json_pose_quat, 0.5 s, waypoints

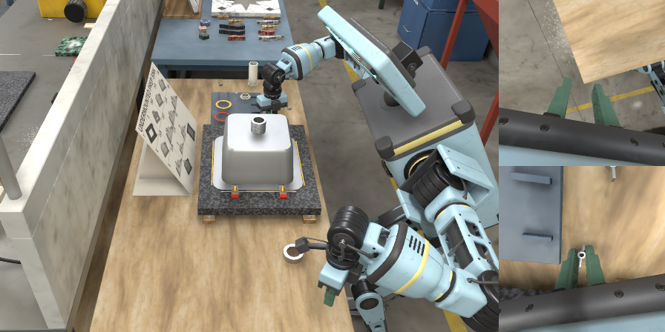R 430 -442 14, -3 6 -100, -94 -34 0, 12. L 371 486 190, 0 0 -100, -53 -85 0, 31. Base. Camera 608 1119 1076, -5 -77 -63, -100 4 3
{"right": {"position": [0.430, -0.442, 0.014], "rotation": [0.019, -0.819, 0.573, 0.029], "gripper": 0.012}, "left": {"position": [0.371, 0.486, 0.190], "rotation": [0.000, 0.962, -0.274, 0.002], "gripper": 0.031}, "base": [0.000, 0.000, 0.000]}

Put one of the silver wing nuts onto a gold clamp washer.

{"right": {"position": [0.426, -0.371, 0.097], "rotation": [0.023, -0.758, 0.652, 0.024], "gripper": 0.000}}
